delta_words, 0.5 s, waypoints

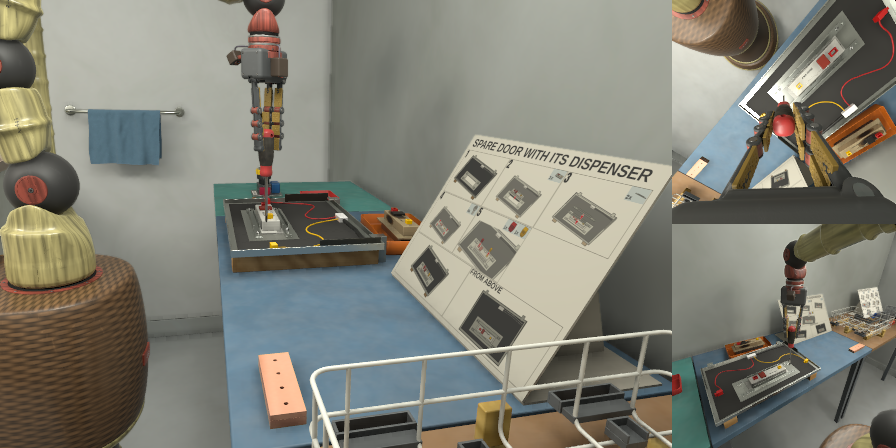R -144 96 1047, 0 100 0, 50 0 87, 30. Camera 301, 1 25 97, 100 -2 0

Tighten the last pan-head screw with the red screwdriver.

R right 14 up 8 away 3 ccw 60 close 30
